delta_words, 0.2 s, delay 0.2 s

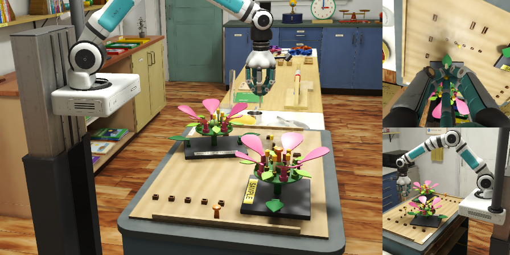R 237 411 1555, 1 100 0, -77 1 -64, 7, tips 0 -11 147, 11 -3 147, 7 10 147, -7 10 146, -11 -3 147. Base. Camera 634, -1 33 94, 100 3 0

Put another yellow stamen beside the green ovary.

R left 106 up 25 away 4 tipleft 1 close 7t500512493i485505491m490485489r510487491l516506490 B500500500
